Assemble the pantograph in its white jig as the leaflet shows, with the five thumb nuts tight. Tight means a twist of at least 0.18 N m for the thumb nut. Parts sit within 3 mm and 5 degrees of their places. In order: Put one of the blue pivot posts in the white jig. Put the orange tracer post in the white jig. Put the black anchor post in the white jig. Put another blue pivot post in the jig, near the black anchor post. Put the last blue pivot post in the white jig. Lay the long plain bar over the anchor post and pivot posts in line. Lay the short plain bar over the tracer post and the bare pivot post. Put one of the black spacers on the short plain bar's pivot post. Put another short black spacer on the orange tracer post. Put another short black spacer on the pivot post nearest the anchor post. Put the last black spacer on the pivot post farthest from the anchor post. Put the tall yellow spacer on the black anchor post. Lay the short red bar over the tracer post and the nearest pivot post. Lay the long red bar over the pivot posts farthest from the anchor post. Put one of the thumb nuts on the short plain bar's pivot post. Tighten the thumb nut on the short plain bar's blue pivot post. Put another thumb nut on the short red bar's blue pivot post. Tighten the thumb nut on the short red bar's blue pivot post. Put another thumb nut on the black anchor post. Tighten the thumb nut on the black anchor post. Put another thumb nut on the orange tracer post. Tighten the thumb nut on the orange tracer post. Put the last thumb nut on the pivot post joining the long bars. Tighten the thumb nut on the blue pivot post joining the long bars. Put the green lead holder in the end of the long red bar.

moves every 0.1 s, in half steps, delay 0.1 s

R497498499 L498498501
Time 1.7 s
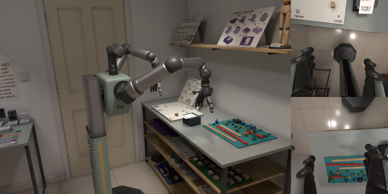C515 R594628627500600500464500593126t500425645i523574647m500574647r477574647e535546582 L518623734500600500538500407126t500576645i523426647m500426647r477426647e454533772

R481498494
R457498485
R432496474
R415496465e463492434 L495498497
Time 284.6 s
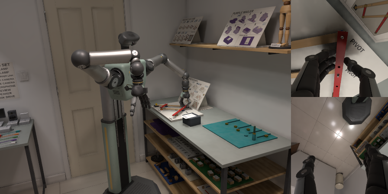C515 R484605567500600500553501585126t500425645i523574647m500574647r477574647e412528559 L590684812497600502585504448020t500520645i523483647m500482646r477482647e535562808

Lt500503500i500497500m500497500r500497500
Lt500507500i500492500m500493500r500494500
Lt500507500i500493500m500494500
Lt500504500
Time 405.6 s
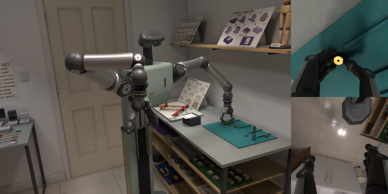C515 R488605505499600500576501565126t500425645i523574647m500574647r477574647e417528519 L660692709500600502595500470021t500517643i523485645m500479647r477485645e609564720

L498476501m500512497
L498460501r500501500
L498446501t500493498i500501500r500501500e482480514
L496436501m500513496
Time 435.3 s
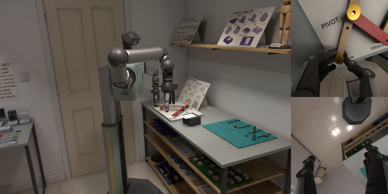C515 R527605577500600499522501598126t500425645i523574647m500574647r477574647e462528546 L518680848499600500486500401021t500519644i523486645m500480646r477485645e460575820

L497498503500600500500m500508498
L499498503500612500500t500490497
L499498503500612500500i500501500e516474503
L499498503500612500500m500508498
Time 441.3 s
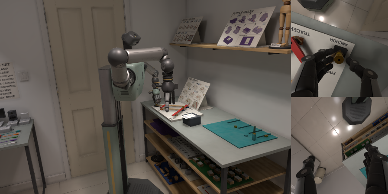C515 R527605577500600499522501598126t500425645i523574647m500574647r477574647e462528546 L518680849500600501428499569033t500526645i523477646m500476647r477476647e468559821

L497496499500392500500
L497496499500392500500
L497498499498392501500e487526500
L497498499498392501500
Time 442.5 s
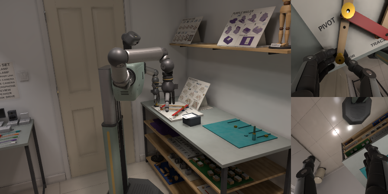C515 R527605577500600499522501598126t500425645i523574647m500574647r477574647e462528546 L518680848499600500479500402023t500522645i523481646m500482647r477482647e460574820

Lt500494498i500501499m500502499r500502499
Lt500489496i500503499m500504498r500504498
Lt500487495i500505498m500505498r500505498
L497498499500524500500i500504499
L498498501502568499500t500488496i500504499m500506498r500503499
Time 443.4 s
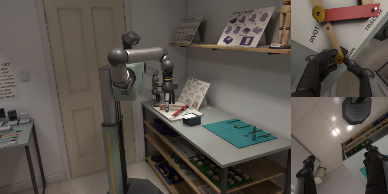C515 R527605577500600499522501598126t500425645i523574647m500574647r477574647e462528546 L518680848499600501419500441020t500518644i523487644m500481646r477488644e462569821

L499498503499612498500m500510497
L501498502500612500500i500501500r500501500
L500498500500610500500e520478502
L500498500500610500500r500501500
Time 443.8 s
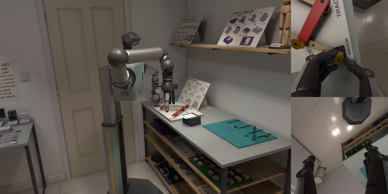C515 R527605577500600499522501598126t500425645i523574647m500574647r477574647e462528546 L518680849499600501400499508019t500518644i523487644m500481647r477489644e465564821

L498498501500612500500m500511497
L498498501502610499500e519478500
L500498500501610497500t500492497
L500498500499610498500
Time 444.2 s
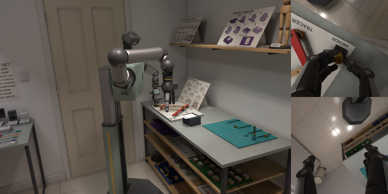C515 R527605577500600499522501598126t500425645i523574647m500574647r477574647e462528546 L518680849499600501438499578019t500517644i523488644m500480647r477490644e469559821

L498498501500608500500t500493498i500499501r500499501e519484500
L499498498500608500500
L499500498502608499500t500494498
L497500499502608499500t500494498m500509497
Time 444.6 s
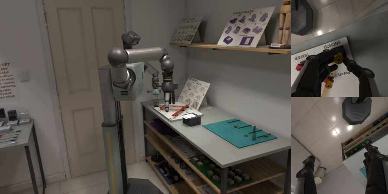C515 R527605577500600499522501598126t500425645i523574647m500574647r477574647e462528546 L518680849499600500525500597020t500517644i523487645m500480647r477489645e474553821

L497498499500608500500t500495499i500499500m500508498r500499500e518486498
L497498499500608500500t500496499
L497500499499608498500t500496499m500507498
L497500499499610498500t500497499i500499500r500499500
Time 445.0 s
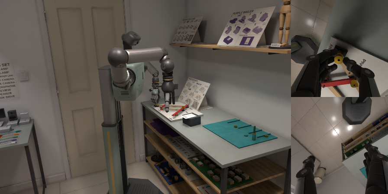C515 R527605577500600499522501598126t500425645i523574647m500574647r477574647e462528546 L519680849499600500587501549020t500518645i523486645m500480647r477488645e479550821

L497500499499610498500m500508497e516488497
L497498497502608499500m500509497
L496498499502608499500
L496500499499608498500t500495498
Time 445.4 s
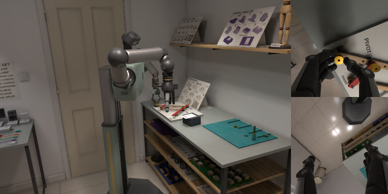C515 R527605577500600499522501598126t500425645i523574647m500574647r477574647e461528546 L518680849499600501595501469020t500519645i523486645m500481647r477487645e483546820

L497498499499608498500t500494498i500501500r500501500
L497498497500610500500t500493498e518490496
L497500499500584500500t500496499m500504499
L496500499499540498500t500501500i500499500m500501500r500499500
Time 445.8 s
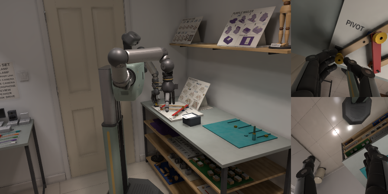C515 R527605577500600499522501598126t500425645i523574647m500574647r477574647e461528546 L518680848499600501545501411020t500519645i523486645m500481647r477488645e487544819

L496498499m500499500
Lt500501500i500498500r500498500
Lt500501500i500498500m500499500r500498500
Lt500501500i500497500m500499500r500498500
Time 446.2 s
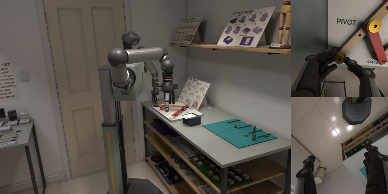C515 R527605577500600499522501598126t500425645i523574647m500574647r477574647e461528546 L518680849500600500536500407023t500521645i523485645m500480647r477486645e487544819

Lt500505500i500494500m500495500r500494500
Lt500506500i500493501r500492501
Lt500504500m500497500r500492501
Li500496501
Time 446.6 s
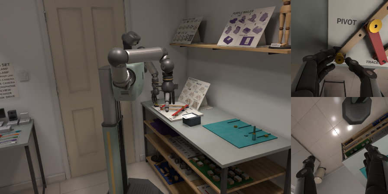C515 R527605577500600499522501598126t500425645i523574647m500574647r477574647e461528546 L518680849500600500536500407032t500525645i523479646m500476647r477480646e487544819

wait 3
Lr500499501
hold
Lr500499500
hold
L499498498500476500500
L499498498501434502500
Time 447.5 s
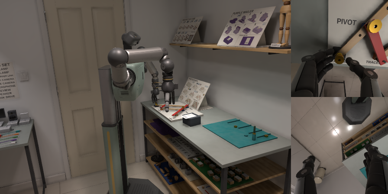C515 R527605577500600499522501598126t500425645i523574647m500574647r477574647e461528546 L518680848500600500538500408032t500526645i523477646m500476647r477476647e487544819

L498498501501404502500
L498498501500396500500
L500498500500394500500e477516506
L498498501500394500500
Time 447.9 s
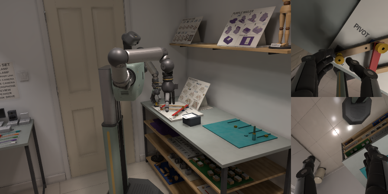C515 R527605577500600499522501598126t500425645i523574647m500574647r477574647e461528546 L518680849499600500589501454032t500526645i523477646m500476647r477476646e483547820

L500498500500394500500
L498498501501394502500e478514503
L498498501501394502500
L497498499500394500500
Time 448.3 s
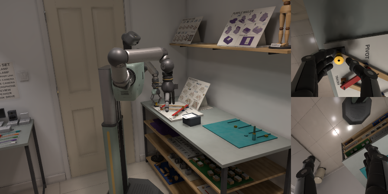C515 R527605577500600499522501598126t500425645i523574647m500574647r477574647e462528546 L518680849499600500595500532032t500526645i523477646m500476647r477476646e478550821

L497498499500394500500t500496500i500503500m500504500r500503500e478518503
L497498499500394500500t500494500i500504500m500506500r500505500
L498498501500416500500i500504500
L498498501500460500500t500495500i500504500m500506500r500505500
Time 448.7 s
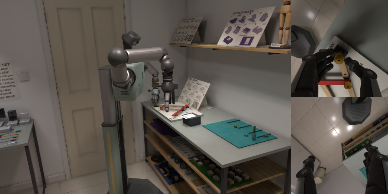C515 R527605577500600499522501598126t500425645i523574647m500574647r477574647e462528546 L518681849500600500552500585027t500523645i523479646m500478647r477478646e475553821

L500498500500490500500t500495500i500504500m500501499r500505500
Lt500499500i500501500m500502499r500501500
Lt500495498i500501499m500505498r500501499
L497498499500518500500t500490496i500503499m500509498r500503499
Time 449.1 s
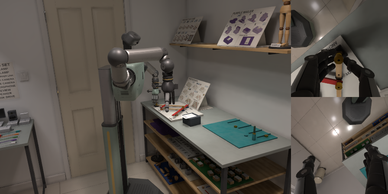C515 R527605577500600499522501598126t500425645i523574647m500574647r477574647e462528546 L518680849500600500536500593022t500519645i523483646m500479647r477483646e474553821

L497498499500550500500t500485494i500506498m500512497r500506498
L497498499500572500500t500486494i500506498m500512496r500506498e510490499
L497496497500580500500t500485494i500506498m500514496r500506498
L497496497500580500500t500487495
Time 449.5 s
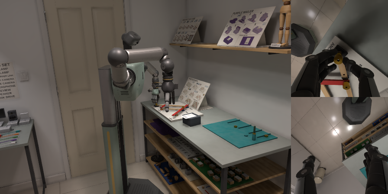C515 R527605577500600499522501598126t500425645i523574647m500574647r477574647e462528546 L519681849499600500569500572019t500516644i523488644m500479647r477488644e477551821

L497498497501580497500t500488495i500501500m500514496r500501500
L495498497501580497500t500490496
L495496497500580500500t500491497i500499501m500512497r500498501e512492498
L495498497500580500500t500492497i500498501
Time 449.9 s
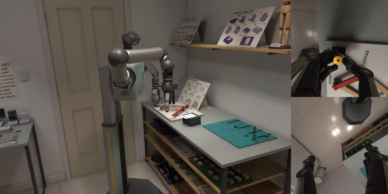C515 R527605577500600499522501598126t500425645i523574647m500574647r477574647e461528546 L519681849500600500598500520019t500516644i523490644m500479647r477490644e480549820

L496498499499580498500m500511497r500498501
L496498499500578500500t500493497m500510497
L496498499502578499500i500498500r500498500
L495498497501580497500
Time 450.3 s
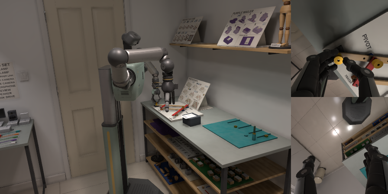C515 R527605577500600499522501598126t500425645i523574647m500574647r477574647e461528546 L519681849499600500592501462020t500517645i523488645m500480648r477488645e484546820

L495498497499580498500r500499500e509492497
L492498496500582500500t500491497
L490498495500580500500t500489496i500501500m500510497r500501500
L490498495500562500500i500502500r500502500
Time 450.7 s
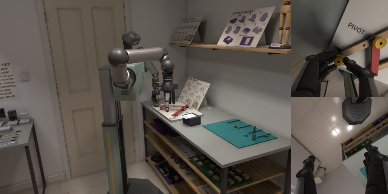C515 R527605578500600499522501598126t500425645i523574647m500574647r477574647e461528546 L519681849500600501560501420019t500517645i523487645m500481647r477487645e486545819

L493498498500532500500t500488496
Lt500489496
Lt500490496
Lt500491497i500499500m500510497r500499500
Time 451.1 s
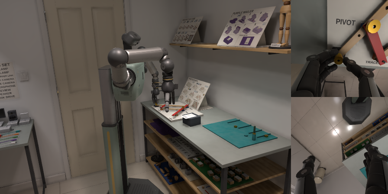C515 R527605577500600499522501598126t500425645i523574647m500574647r477574647e461528546 L519680848500600500536501407020t500517645i523488645m500480648r477488645e488544819

Lt500496499m500505499
Lt500499500i500499500m500501500r500499500
Lt500501500m500499500
Lr500499500
Lt500500499i500499500m500499500
L498498501t500500499i500498500m500498500r500498500
Lt500504499i500494500m500495499r500494500
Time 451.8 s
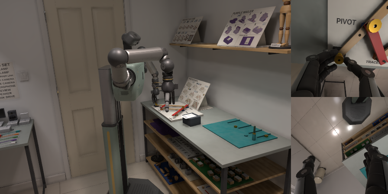C515 R527605577500600499522501598126t500425645i523574647m500574647r477574647e461528546 L518680848499600500536501407024t500520645i523487645m500478648r477487645e488544819

Lt500507499i500491501r500491501
Lt500507499m500498499r500491501
Lt500504500i500494501
Li500496501m500501500r500496501
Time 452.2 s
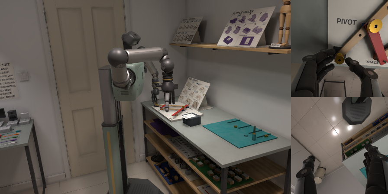C515 R527605577500600499522501598126t500425645i523574647m500574647r477574647e461528546 L518680849499600500536501407034t500526644i523479646m500475647r477478646e488544819

Lt500500501
hold
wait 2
L497480499t500501500i500497500m500498500r500497500
L497462499t500504500i500495500m500496500r500495500
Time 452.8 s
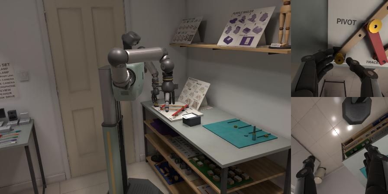C515 R527605577500600499522501598126t500425645i523574647m500574647r477574647e461528546 L518679848499600500536501407033t500526645i523476646m500476647r477476646e487543818

L497452499r500496500
L497452499t500503500
L499468498m500499500e485482494
hold
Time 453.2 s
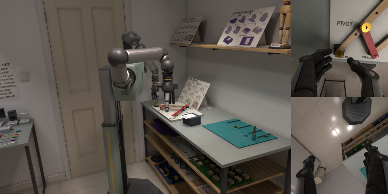C515 R527605577500600499522501598126t500425645i523574647m500574647r477574647e462528546 L518670848499600501536501407040t500530645i523472646m500472647r477472646e484537816

hold
hold
hold
hold
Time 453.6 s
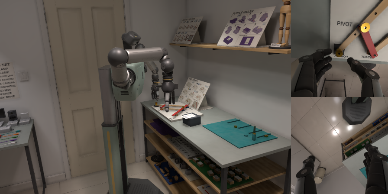C515 R527605577500600499522501598126t500425645i523574647m500574647r477574647e462528546 L518671848499600500536501407040t500530645i523472646m500472647r477472646e484537816

B502499498
B508496491
B518491480
L503496495 B528486469
B536481460
